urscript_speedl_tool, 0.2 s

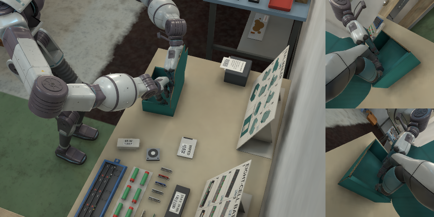R -24 1475 1199, 30 95 -5, 32 -5 95, 26, tips 21 35 153, 30 81 155, 6 81 155. L 26 1475 1321, 27 95 -15, 33 6 94, 0, tips 21 -54 150, 31 -67 155, 6 -64 154. Base. Camera 2352, -2 79 61, 100 3 0

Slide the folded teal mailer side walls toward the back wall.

speedl(in_tool([0.000, 0.000, 0.000, 0.00, 0.00, 0.00]), a=5) # right
rq_move(178) # right
set_thumb([0.000, 0.000, 0.000]) # right
set_index([0.000, 0.000, 0.000]) # right
set_middle([0.000, 0.000, 0.000]) # right
speedl(in_tool([0.000, 0.000, 0.000, 0.00, 0.00, 0.00]), a=5) # left
rq_move(255) # left
set_thumb([0.000, 0.000, 0.000]) # left
set_index([0.000, 0.000, 0.000]) # left
set_middle([0.000, 0.000, 0.000]) # left
set_base([0.031, 0.000, 0.00])
